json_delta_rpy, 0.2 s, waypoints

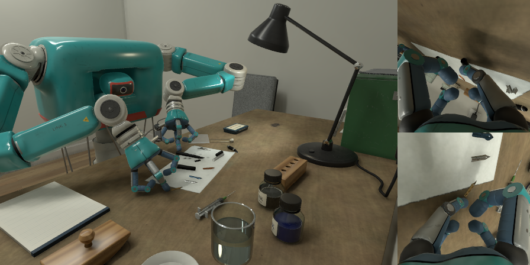R 523 -153 11, 52 24 -82, 79 -50 35, 5, tips 0 1 123, 19 0 91, 0 19 91, -19 0 91. L 387 27 23, 54 -43 -72, -57 44 -69, 6, tips 0 0 123, 20 0 91, 0 -19 91, -19 0 91. Camera 930 -500 315, -63 72 -31, 75 66 -1

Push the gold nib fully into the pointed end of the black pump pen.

{"right": {"position": {"x": 1.1, "y": 2.4, "z": -1.5}, "grip": 0.05, "thumb": {"thumb_x": 0.0, "thumb_y": -1.2, "thumb_z": 0.8}, "index": {"index_x": 0.1, "index_y": 0.0, "index_z": -0.1}, "middle": {"middle_x": 0.0, "middle_y": 0.5, "middle_z": 0.3}, "ring": {"ring_x": -0.1, "ring_y": 0.0, "ring_z": -0.1}}, "left": {"position": {"x": -0.5, "y": -0.8, "z": -0.4}, "thumb": {"thumb_x": 0.0, "thumb_y": 0.2, "thumb_z": 0.1}, "index": {"index_x": 0.4, "index_y": 0.0, "index_z": 0.0}, "middle": {"middle_x": 0.0, "middle_y": -0.5, "middle_z": 0.4}, "ring": {"ring_x": -0.4, "ring_y": 0.0, "ring_z": -0.1}}}
